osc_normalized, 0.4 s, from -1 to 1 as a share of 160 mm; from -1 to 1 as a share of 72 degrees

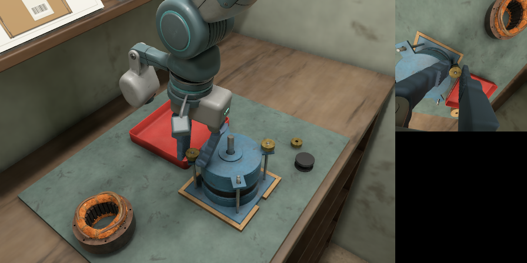R 574 -214 120, 14 -2 -99, 97 -18 14, 24. Camera 412 180 545, 25 -70 -66, -96 -28 -6

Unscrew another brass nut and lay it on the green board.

[-0.019, 0.054, 0.001, -0.007, 0.007, 0.666, 1.00]
